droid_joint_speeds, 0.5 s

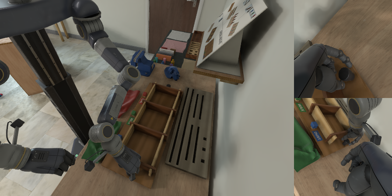R joints 88 78 -100 118 89 -49 -22, 393 -234 162, 4 4 -100, 67 74 5, 22, tips 15 21 124, 15 73 126, 6 43 74, -10 41 66, -22 39 59. L joints -9 59 -73 57 19 -74 76, 573 -87 52, 0 0 -100, -99 -12 0, 8, tips -3 -31 124, 33 -63 125, 7 -45 69, -9 -41 62, -22 -40 56. Torso joints 694. Base. Camera 738 -192 720, -41 54 -74, 79 62 1

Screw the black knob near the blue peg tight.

[0.00, 0.00, 0.00, 0.00, 0.00, 0.00, 0.00, 0.76, 0.000, 0.000, 0.000, 0.000, 0.000, 0.000, 0.000, 0.000, 0.000, 0.000, 0.000, 0.000, 0.000, 0.000, 0.000, 0.00, 0.00, 0.00, 0.00, 0.00, 0.00, 0.00, 0.87, 0.036, -0.003, -0.002, -0.032, 0.004, -0.003, 0.000, 0.000, 0.000, 0.000, 0.000, 0.000, 0.000, 0.000, 0.000, 0.000, 0.000, 0.000, 0.000]
